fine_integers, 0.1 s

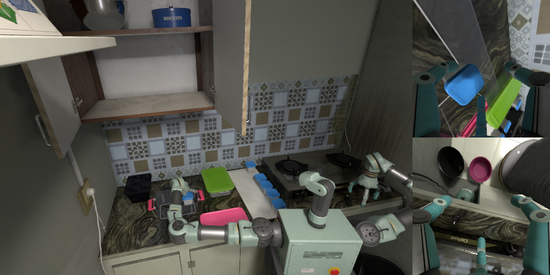R 325 -399 1014, 0 0 -100, 0 100 0, 118, tips 0 -67 147, 58 34 146, -58 34 146. L 480 626 943, 68 -2 -73, 69 36 63, 95, tips 0 56 147, 48 -28 146, -48 -28 147. Base. Camera -636 398 1864, 90 6 -43, 4 -100 -4
32537,-39926,101421,-33,-31386,6,11802,0,-6718,14654,5790,3357,14644,-5790,3356,14644,47958,62634,94343,13973,20252,5255,9532,0,5589,14660,4819,-2778,14641,-4807,-2768,14676,0,0,0

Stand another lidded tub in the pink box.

32533,-39949,101412,-33,-31385,4,11759,0,-6760,14630,5770,3326,14625,-5770,3327,14625,47783,63458,98070,13973,20254,5256,9871,0,5748,14659,4985,-2859,14639,-4962,-2848,14676,4,-12,-3
